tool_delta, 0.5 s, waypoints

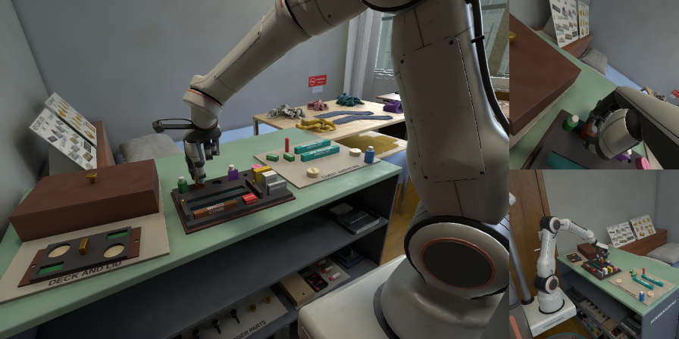R -188 363 708, -1 100 0, -38 0 93, 21, tips 22 44 177, 34 86 179, 9 87 177, -14 61 80, -31 59 72. Base. Camera 419, -2 44 90, 100 5 0

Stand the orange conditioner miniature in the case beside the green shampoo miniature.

R500500500500500500505t500497500i500503500m500503500r500500500l501500500 B500500500
